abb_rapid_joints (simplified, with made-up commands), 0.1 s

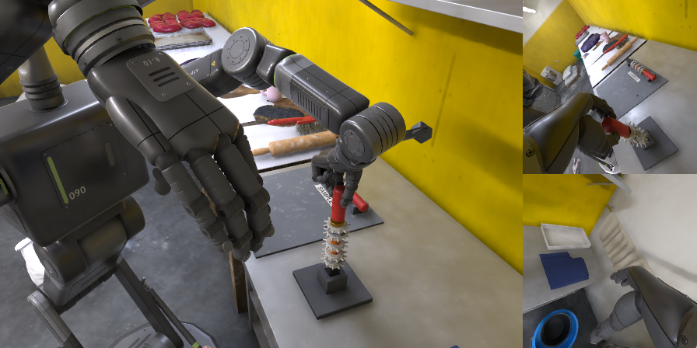R joints 124 22 -79 63 -97 97 -140, 551 -132 524, 0 0 -100, 100 0 0, 96, tips 15 -12 123, 21 106 124, 4 106 125, -13 107 122, -28 104 102. L joints 120 10 -142 50 130 -115 160, 522 247 281, -1 0 -100, 77 -64 -1, 21, tips 16 -28 124, 24 -64 125, 6 -64 125, -9 -40 62, -21 -39 56. Torso joints 340. Base. Camera 750 -316 731, -50 67 -55, 82 58 -4
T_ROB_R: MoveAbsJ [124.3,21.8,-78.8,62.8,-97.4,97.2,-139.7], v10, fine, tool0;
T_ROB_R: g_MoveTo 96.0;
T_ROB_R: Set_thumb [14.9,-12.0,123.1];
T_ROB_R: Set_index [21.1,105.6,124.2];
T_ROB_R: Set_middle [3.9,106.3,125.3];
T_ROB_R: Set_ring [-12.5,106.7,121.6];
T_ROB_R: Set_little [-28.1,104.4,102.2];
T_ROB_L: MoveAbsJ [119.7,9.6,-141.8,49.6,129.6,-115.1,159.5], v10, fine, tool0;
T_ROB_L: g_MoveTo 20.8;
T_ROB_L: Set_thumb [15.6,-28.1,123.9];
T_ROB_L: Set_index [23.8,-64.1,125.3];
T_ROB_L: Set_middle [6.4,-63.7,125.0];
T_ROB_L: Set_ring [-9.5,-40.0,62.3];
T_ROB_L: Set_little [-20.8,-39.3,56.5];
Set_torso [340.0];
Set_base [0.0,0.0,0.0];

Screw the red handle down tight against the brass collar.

T_ROB_R: MoveAbsJ [124.3,21.8,-78.8,62.8,-97.4,97.2,-139.6], v10, fine, tool0;
T_ROB_L: MoveAbsJ [121.5,12.6,-136.5,58.3,120.1,-112.0,152.7], v400, fine, tool0;
T_ROB_L: g_MoveTo 5.6;
T_ROB_L: Set_thumb [16.3,-42.1,119.7];
T_ROB_L: Set_index [22.7,-57.3,123.4];
T_ROB_L: Set_middle [5.5,-56.9,122.3];
T_ROB_L: Set_ring [-9.5,-40.0,59.3];
T_ROB_L: Set_little [-20.8,-39.3,54.5];
